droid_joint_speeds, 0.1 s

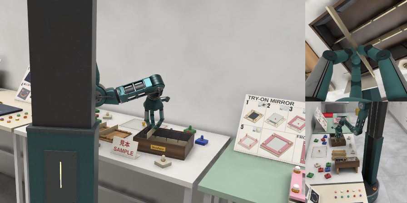R joints 81 7 103 45 -101 101, 218 -332 103, 7 -6 -100, -99 -16 -6, 0, tips 0 -7 152, 9 5 152, -6 3 152. Torso joints 823. Base. Camera -1104 -286 538, 97 -3 -23, -1 -100 6

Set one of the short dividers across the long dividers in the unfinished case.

[0.02, -0.03, -0.02, 0.00, 0.02, -0.05, 0.95, 0.000, 0.000, 0.000, 0.000, 0.000, 0.000, 0.000, 0.000, 0.000, 0.000, 0.000, 0.000, 0.00]
